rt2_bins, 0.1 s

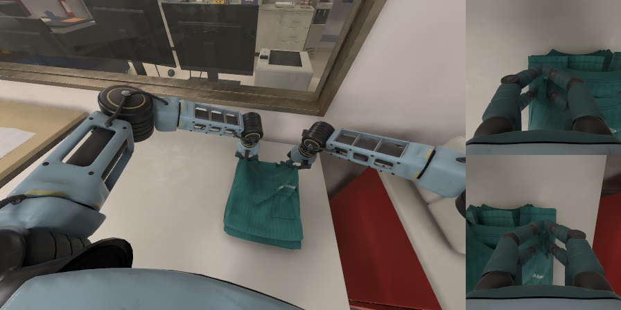R 571 -132 140, 30 0 -95, 7 -100 3, 0, tips 19 -3 130, 19 5 132, -19 8 130, -19 -8 130. L 558 72 145, 30 5 -95, 6 -100 -3, 0, tips 19 3 131, 19 -5 132, -19 -10 130, -19 7 130. Base. Head 15 50. Camera 129 19 659, 62 17 -77, 26 -97 0

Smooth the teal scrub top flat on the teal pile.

0 128 128 128 127 128 128 255 128 128 128 128 128 128 128 128 128 128 128 128 128 128 128 128 128 128 255 128 128 128 128 128 128 128 128 128 128 128 128 128 128 128 128 128
